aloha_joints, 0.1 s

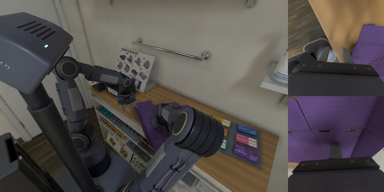R joints -11 25 20 113 -22 36 -22, 413 -1 798, 18 35 -92, -91 42 -2, 0. L joints -40 12 -42 112 -14 59 -111, 384 243 814, 0 0 -100, 89 -46 0, 44. Torso joints 321. Base. Camera -38 -356 1433, 57 59 -58, 70 -71 -3
[-0.698, 0.217, -0.728, 1.953, -0.245, 1.026, -1.936, 0.40, -0.188, 0.439, 0.351, 1.971, -0.386, 0.623, -0.376, 0.00, 0.321, 0.000, 0.000, 0.000]

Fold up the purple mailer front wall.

[-0.688, 0.230, -0.724, 1.938, -0.235, 1.029, -1.950, 0.40, -0.188, 0.456, 0.345, 1.979, -0.389, 0.623, -0.373, 0.00, 0.320, 0.000, 0.000, 0.000]
